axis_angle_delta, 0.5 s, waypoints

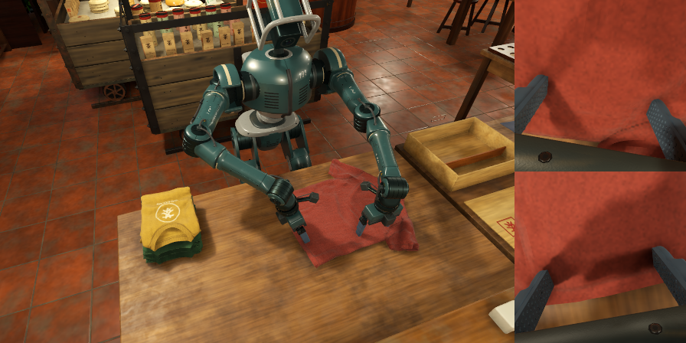R 542 -116 817, 0 35 -94, 100 2 0, 100. L 624 117 815, -10 0 -100, -3 100 0, 100. Base. Camera 1132 -439 1691, -70 22 -68, 31 95 -2

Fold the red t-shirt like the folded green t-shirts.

right position: -0.9 -0.8 -0.3; rotation: -0.10 0.08 -0.99 2.5; gripper: 10.0
left position: 0.0 0.0 -0.1; rotation: 0.05 1.00 0.03 0.1
base: 0.0 0.0 0.0
